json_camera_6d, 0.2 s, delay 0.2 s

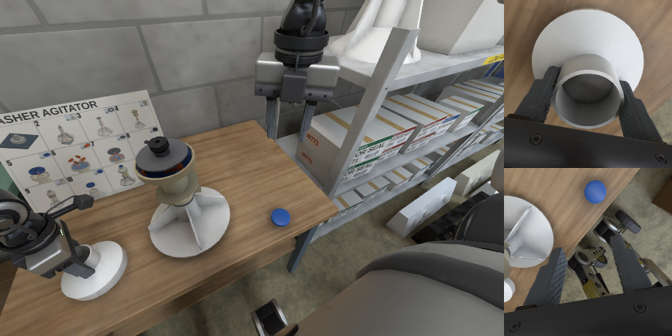R 63 -66 341, 0 70 71, 97 16 -16, 46. L -386 213 424, 1 70 71, 72 49 -49, 57. Base. Camera 516, 0 -71 -71
{"right": {"position": [0.063, -0.066, 0.341], "rotation": [0.224, -0.696, 0.682, 0.975, 0.157, -0.159], "gripper": 0.046}, "left": {"position": [-0.386, 0.213, 0.424], "rotation": [0.694, -0.514, 0.504, 0.720, 0.490, -0.491], "gripper": 0.057}, "base": [0.000, 0.000, 0.000]}

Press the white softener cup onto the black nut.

{"right": {"position": [0.063, -0.066, 0.341], "rotation": [0.224, -0.696, 0.682, 0.975, 0.157, -0.159], "gripper": 0.046}, "left": {"position": [-0.386, 0.189, 0.401], "rotation": [0.675, -0.527, 0.517, 0.738, 0.475, -0.479], "gripper": 0.047}, "base": [0.000, 0.000, 0.000]}
